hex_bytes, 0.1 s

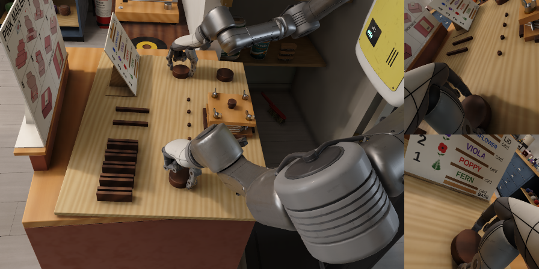R 5 703 1050, 0 100 -1, -92 0 40, 35, tips 13 15 134, 16 85 135, 7 47 69, -11 45 61. L 27 703 583, 0 100 0, 66 0 -75, 34, tips 13 -16 134, 17 -85 135, 7 -48 68, -11 -46 61. Base. Camera 735, 8 69 72, 99 -11 0

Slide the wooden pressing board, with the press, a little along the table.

80482C800800800800CBB8008008008008008008008047F380081B7F77FC7EA7FF800800800CEC800800800800800800800800800800800800800800800
